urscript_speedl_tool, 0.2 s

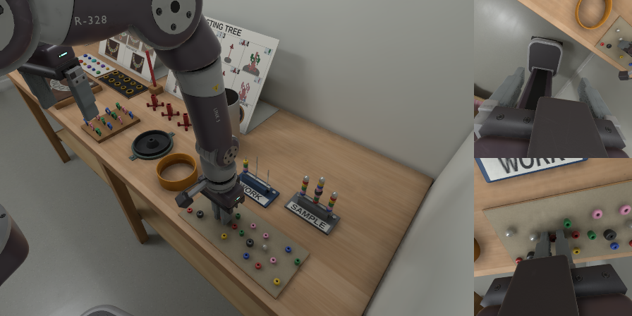R -39 573 387, 0 100 0, 75 0 -67, 13. L -321 299 449, 0 100 0, 93 0 -37, 94. Base. Camera 592, -1 70 71, 100 1 0

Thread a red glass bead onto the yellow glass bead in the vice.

speedl(in_tool([-0.003, -0.003, -0.039, 0.00, 0.00, 0.00]), a=5) # right
rq_move(228) # right
speedl(in_tool([0.000, 0.000, 0.000, 0.00, 0.00, 0.00]), a=5) # left
rq_move(0) # left
set_base([0.000, 0.000, 0.00])
